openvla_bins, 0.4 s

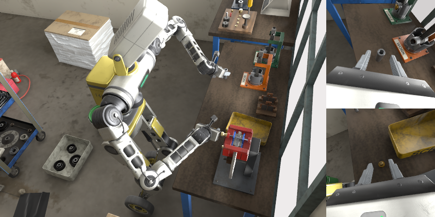R 250 101 1413, 44 -11 89, 86 34 -38, 45. L 352 -217 1626, 65 -1 76, 64 55 -54, 55. Base. Camera 1989, -10 -64 -76

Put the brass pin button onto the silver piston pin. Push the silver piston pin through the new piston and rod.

134 126 140 128 128 128 104 138 128 139 128 128 128 128 128 128 128
